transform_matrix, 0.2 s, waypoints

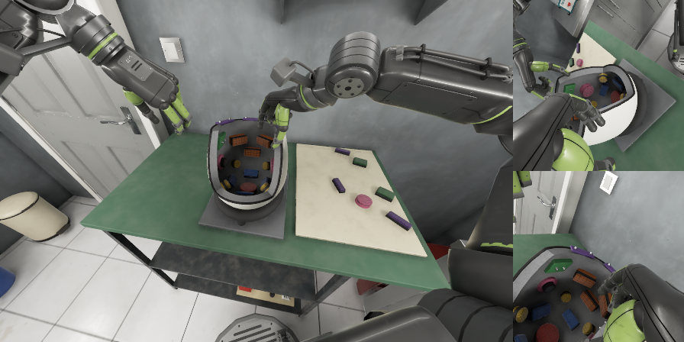R 467 -141 278, 12 26 -96, 97 17 17, 43, tips 15 7 124, 15 86 126, 6 43 74, -10 40 66, -22 39 60. L 495 87 321, 42 2 -91, 45 86 22, 43, tips 15 -18 124, 24 -76 125, 6 -76 125, -10 -40 66, -21 -39 59. Base. Camera 104 -21 502, 71 -18 -68, -24 -97 0
right matrix: -0.211 0.969 0.125 0.467 0.950 0.174 0.258 -0.141 0.228 0.173 -0.958 0.278; gripper: 0.043; thumb: 0.015 0.007 0.124; index: 0.015 0.086 0.126; middle: 0.006 0.043 0.074; ring: -0.010 0.040 0.066; little: -0.022 0.039 0.060
left matrix: -0.788 0.452 0.417 0.495 0.504 0.863 0.017 0.087 -0.352 0.223 -0.909 0.321; gripper: 0.043; thumb: 0.015 -0.018 0.124; index: 0.024 -0.076 0.125; middle: 0.006 -0.076 0.125; ring: -0.010 -0.040 0.066; little: -0.021 -0.039 0.059
base: 0.000 0.000 0.000

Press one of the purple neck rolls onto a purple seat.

right matrix: -0.069 0.986 0.152 0.456 0.946 0.016 0.324 -0.179 0.317 0.166 -0.934 0.289; gripper: 0.028; thumb: 0.015 0.019 0.124; index: 0.015 0.076 0.126; ring: -0.010 0.040 0.065
left matrix: -0.789 0.452 0.417 0.495 0.504 0.863 0.018 0.086 -0.352 0.224 -0.909 0.321; gripper: 0.044; thumb: 0.015 -0.019 0.124; index: 0.023 -0.076 0.126; ring: -0.010 -0.040 0.065; little: -0.021 -0.039 0.058
